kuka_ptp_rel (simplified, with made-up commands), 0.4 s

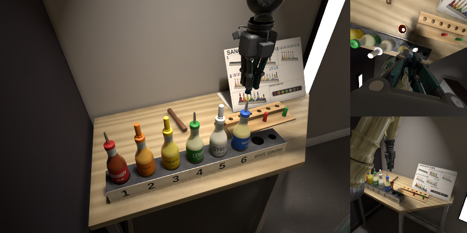R joints 162 25 18 127 -40 -49 57, 564 -206 307, 1 0 -100, -30 -95 0, 10. Torso joints 603. Camera 208 276 623, 68 -40 -61, -55 -84 -6

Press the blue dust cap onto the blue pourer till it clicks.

PTP_REL {A1 0.86, A2 -1.08, A3 1.70, A4 1.09, A5 1.26, A6 0.02, A7 1.49}
GRIP(0.2)
